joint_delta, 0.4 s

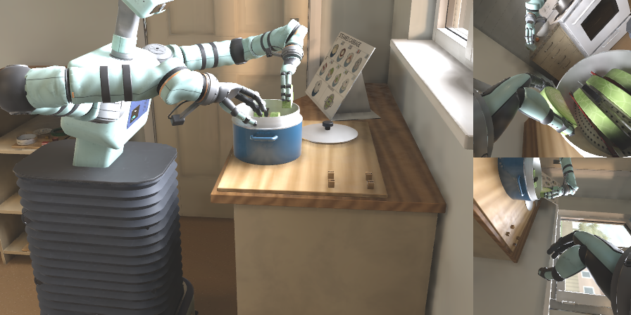R joints 97 122 -76 123 153 -27 -83, 519 -338 264, 76 0 -64, 22 94 26, 31, tips 13 18 105, 18 61 105, 3 62 106. L joints 91 59 -50 89 143 -85 -17, 558 92 193, 1 -16 -99, 1 99 -16, 79, tips 13 7 104, 18 -84 106, 3 -85 105. Torso joints 132. Base. Camera 648 -1375 589, -15 92 -37, 99 15 -3

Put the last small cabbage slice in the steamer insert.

Rt499500500i500500500 L491496499502488508495485t501483503i499509502m500507500 B500500500
